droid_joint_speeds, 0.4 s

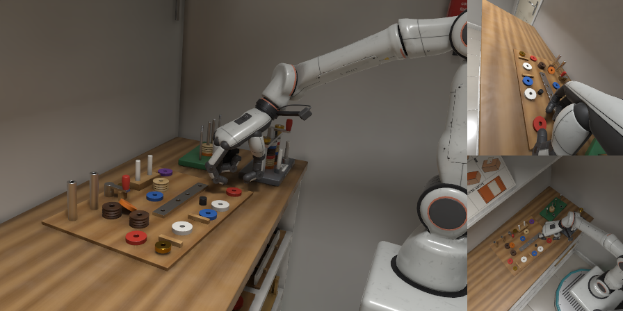R joints 6 -2 119 27 56 -95, 541 73 894, 0 0 -100, 65 76 0, 25, tips 24 34 154, 24 98 156, 9 62 105, -14 57 93, -30 55 85. Torso joints 363. Base. Camera 168 930 1276, 39 -87 -31, -90 -43 9

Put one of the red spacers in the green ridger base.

[0.00, 0.04, 0.05, 0.07, -0.07, -0.06, 0.82, 0.000, 0.000, 0.000, 0.000, 0.000, 0.000, 0.000, 0.000, 0.000, 0.000, 0.000, 0.000, 0.000, 0.000, 0.000, 0.000, 0.000, 0.000, 0.000]
